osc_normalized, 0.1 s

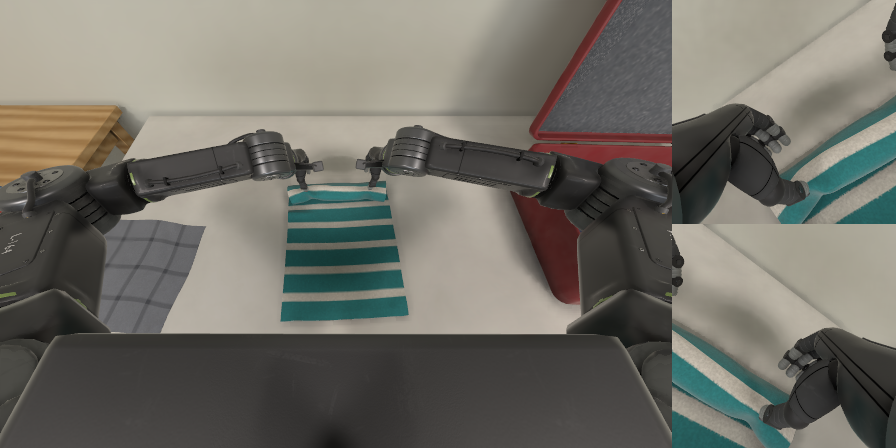R 520 -84 826, -1 17 -99, 100 3 0, 42, tips 12 12 105, 17 67 105, 3 67 105, -10 67 103, -23 69 92. L 514 77 825, 1 -17 -99, -100 -3 0, 43, tips 13 -12 104, 18 -67 106, 3 -67 105, -11 -68 102, -24 -69 92. Base. Head 0 60. Camera 120 0 1285, 50 0 -87, 0 -100 0

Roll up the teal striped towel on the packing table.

[0.012, -0.003, -0.005, -0.004, 0.053, 0.001, -0.05, 0.000, 0.000, 0.000, 0.000, 0.000, 0.000, 0.000, 0.000, 0.000, 0.000, 0.000, 0.000, 0.000, 0.000, 0.000, 0.015, -0.002, -0.003, -0.005, 0.050, -0.001, -0.06, 0.000, 0.000, 0.000, 0.000, 0.000, 0.000, 0.000, 0.000, 0.000, 0.000, 0.000, 0.000, 0.000, 0.000, 0.000, 0.000, 0.000, 0.000, 0.000, 0.000]
